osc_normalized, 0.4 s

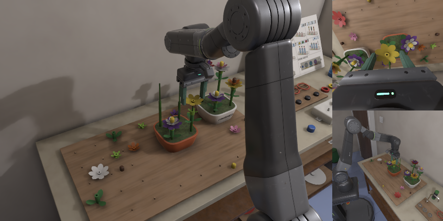R 582 55 230, 0 0 -100, -30 95 0, 68. Base. Camera -200 301 794, 78 -15 -60, -19 -98 0

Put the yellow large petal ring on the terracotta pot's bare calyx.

[-0.002, 0.000, -0.075, 0.000, 0.000, 0.000, -0.21, 0.000, 0.000, 0.000]
